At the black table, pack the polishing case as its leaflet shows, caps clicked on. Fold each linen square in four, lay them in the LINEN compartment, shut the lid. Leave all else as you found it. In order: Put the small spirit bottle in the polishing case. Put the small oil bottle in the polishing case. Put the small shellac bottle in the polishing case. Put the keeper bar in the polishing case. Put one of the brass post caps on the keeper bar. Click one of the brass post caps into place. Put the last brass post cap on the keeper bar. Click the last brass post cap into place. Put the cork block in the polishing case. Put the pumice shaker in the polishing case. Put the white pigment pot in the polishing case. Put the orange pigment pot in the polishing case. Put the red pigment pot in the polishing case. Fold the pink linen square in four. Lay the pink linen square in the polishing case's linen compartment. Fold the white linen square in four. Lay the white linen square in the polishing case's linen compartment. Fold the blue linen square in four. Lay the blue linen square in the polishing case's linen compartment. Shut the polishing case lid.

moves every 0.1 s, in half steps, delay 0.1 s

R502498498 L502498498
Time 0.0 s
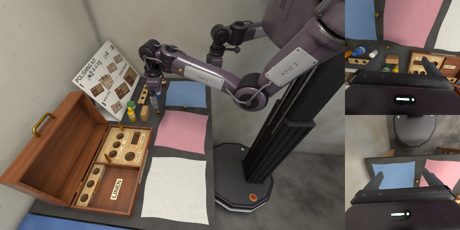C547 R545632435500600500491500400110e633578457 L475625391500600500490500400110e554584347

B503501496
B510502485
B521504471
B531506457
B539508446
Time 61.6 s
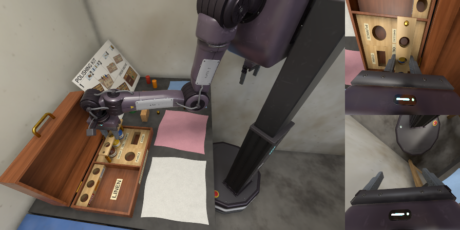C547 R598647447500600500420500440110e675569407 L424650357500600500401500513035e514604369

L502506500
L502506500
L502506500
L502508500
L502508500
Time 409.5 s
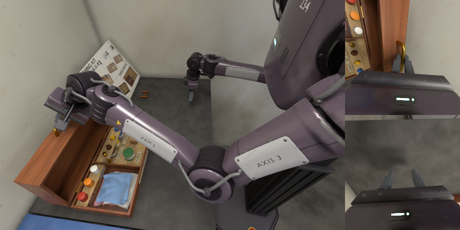C547 R515658428492600501494501400050e604604391 L403599338428569509432427510010e517588288

L524490498
L518492498
L512492500
hold
hold
L516492498502500502500
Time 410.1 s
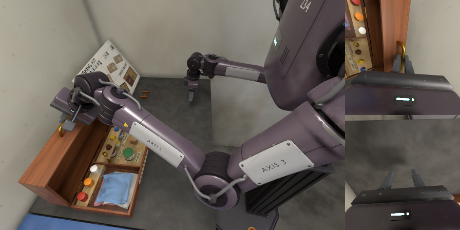C547 R515658428492600501494501400050e603604391 L406599338427568509433427509010e519590286

L526494498
L536496495
L542500495504500500500
L544502495
L544502495502500502500
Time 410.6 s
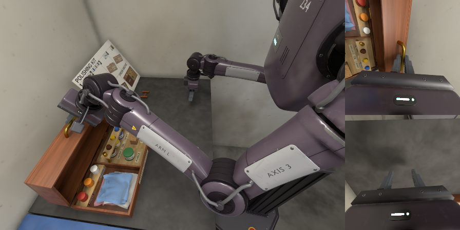C547 R515658428492600501494501400050e603604391 L413600337427567510433426508010e525593282

L542506495
L542508495
L544510495
L544512495502500500500
L542512495502500502500
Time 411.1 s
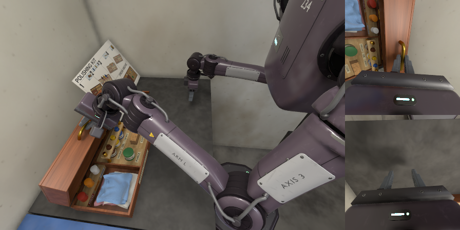C547 R515658428492600501494501400050e603604391 L424602335426566510434425508010e532596274

L540514495
L538516495
L538516495
L538518495502498500500
L536520497502500502500e516498476
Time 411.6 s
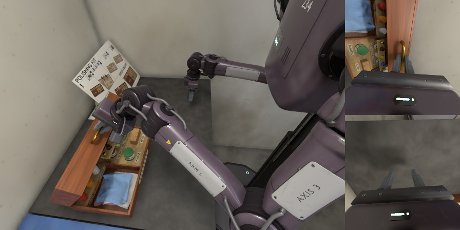C547 R515658428492600501494501400050e603604391 L434607334425565510435424508010e537596265

L536520497500500502500e516496476
L536522495
L530520497
L526518498502500500500
L520514498
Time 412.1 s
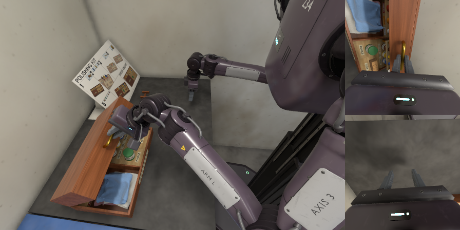C547 R515658428492600501494501400050e603604391 L443613333424564510436424508010e540594258

L514508500
L508504500
hold
hold
L508504500
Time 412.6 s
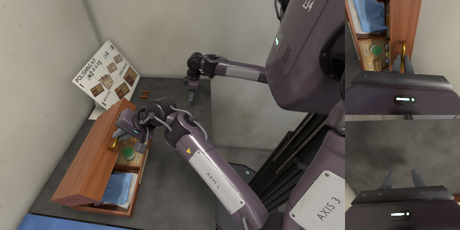C547 R515658428492600501494501400050e603604391 L445615333424564510436423508010e541593256

L514510500
L520518498500498502500
L526524498
L526526498
L526526498
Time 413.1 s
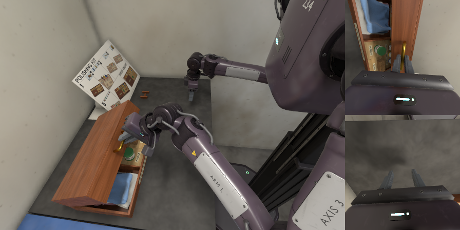C547 R515658428492600501494501400050e603604391 L449619332423564510437423508010e540591253

L526528498502500502500
L524528498
L524528498
L522530498
L522530500
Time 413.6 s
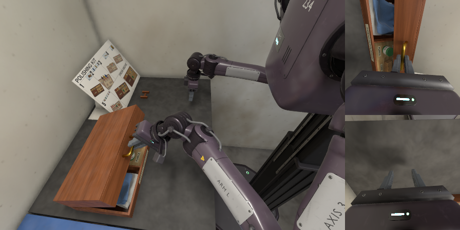C547 R515658428492600501494501400050e603604391 L455628331423563510438422508010e541589249

L520532500
L520532500500500502500
L518532500
L518532500
L516532500
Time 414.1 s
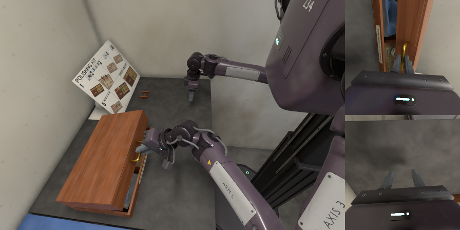C547 R515658428492600501494501400050e603604391 L460637331422562510438422508010e542590249

L516532500
L514532500500500502500
L512530500
L510524500
L508518500
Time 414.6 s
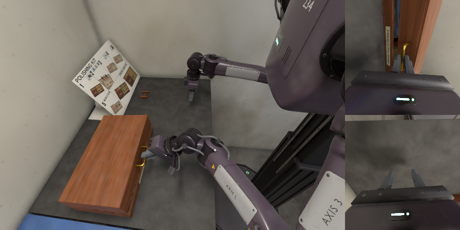C547 R515658428492600501494501400050e603604391 L463646330422561510439421507010e544591250

L506512500
hold
L504500500
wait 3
L504500500
L504504500
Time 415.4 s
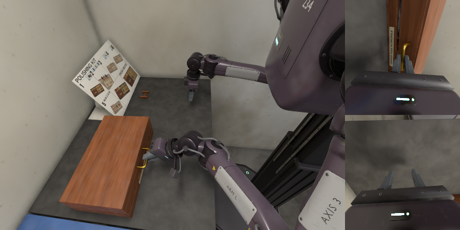C547 R515658428492600501494501400050e603604391 L464649330422562510439421507010e545592251

L504504500
L504502500
L504504500
L504504500
L504504500
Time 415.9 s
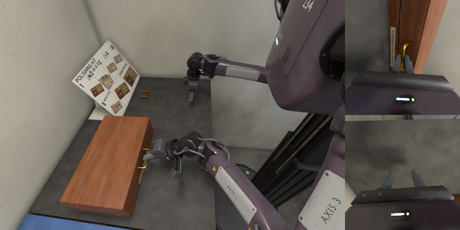C547 R515658428492600501494501400050e603604391 L464650330422562510439421507010e545592251

L504506500
L504506500
L502504502
L502502502
L502498500
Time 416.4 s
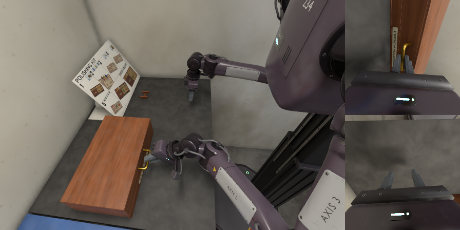C547 R515657428492600501494501400050e603604391 L465652330422561510439421507010e546592252

hold
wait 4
R502498500500500500506 L502498502500500500514
hold
hold
R502500500
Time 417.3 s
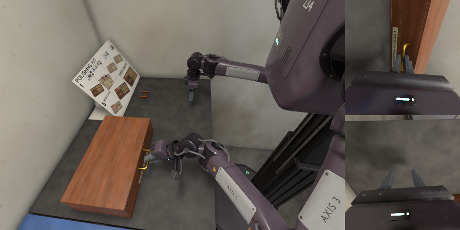C547 R515657428492600501494501400050e603604391 L465652330422562510439421507010e546592251

hold
hold
R502498500500500500506
hold
R502498500500500500506 L504498498
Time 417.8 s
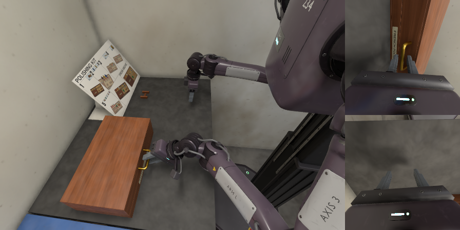C547 R515658428492600501494501400062e603604391 L465652330422562510439421507024e546592252

R502500500 L512492498
R502500500500500500506 L522484498500500500506
L532474493
R502498500500500502506 L542470491500500500521
L544472483502496492500
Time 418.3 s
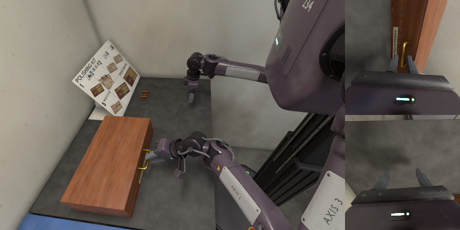C547 R515658428492600501494501400080e603604391 L470648329422562510439421507029e547591248

R502498500500500500506 L542476475504490482525
L539480471506488476500
R500500500500500500506 L539484469506488474518
L539482469506488476500
R502498500500500500506 L541482471506488476518
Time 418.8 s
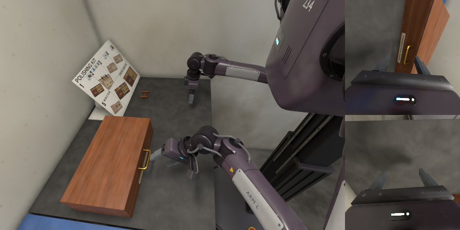C547 R515658428492600501494501400092e603604391 L480643323433574507426433499075e551587242

L541482471506488474500
R502500500500500500506 L541480471506488476514
L537482471506488478500
R502500502500500500506 L532484475504490482506
R502498502 L524490480502492486500
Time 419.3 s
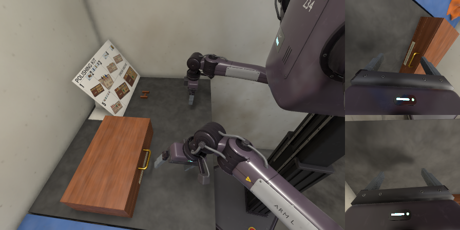C547 R515658427492600501494501400104e603604391 L490638315451587505413452487104e574589242

L514492486502494490500
L508496492
hold
hold
hold
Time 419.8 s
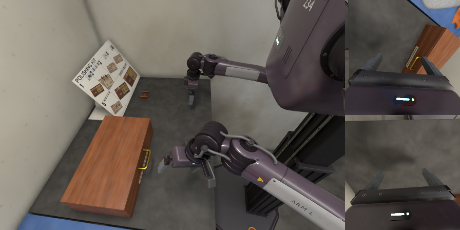C547 R515658428492600501494501400110e603604391 L494636312458591504410459483110e586592251

hold
hold
L502498502
hold
hold
hold
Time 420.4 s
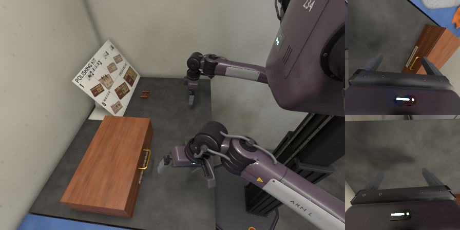C547 R515657428492600501494501400110e603604391 L494636312457590504411459483110e585592251

hold
hold
hold
hold
hold
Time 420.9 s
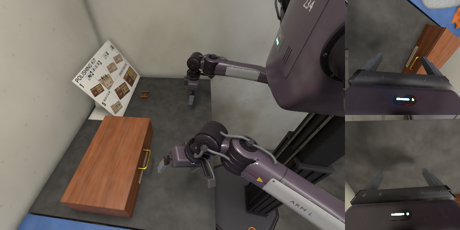C547 R515657428492600501494501400110e603604391 L494636312457590504411459483110e585592251

hold
hold
hold
hold
hold
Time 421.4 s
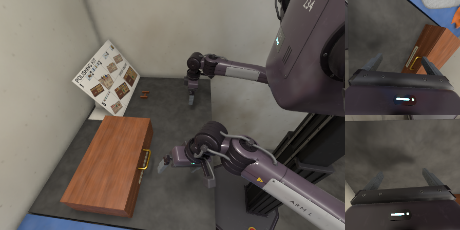C547 R515657428492600501494501400110e603604391 L494636312458590504411459483110e585592251

done
